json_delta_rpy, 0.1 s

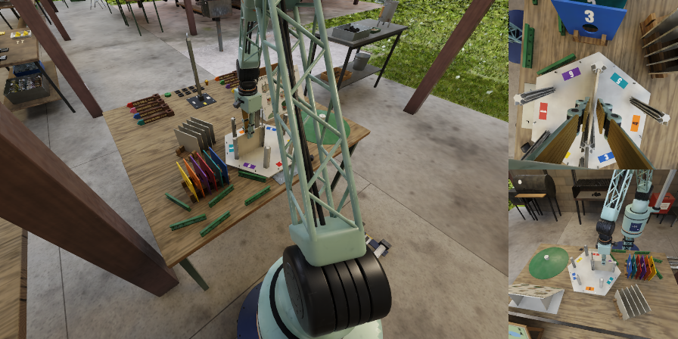R 760 -344 173, 0 0 -100, 100 0 0, 18. Base. Camera 43 162 848, 53 -40 -74, -61 -80 0

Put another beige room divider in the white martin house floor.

{"arm": {"position": {"x": 0.0, "y": 0.0, "z": 2.9}, "grip": 0.11}}
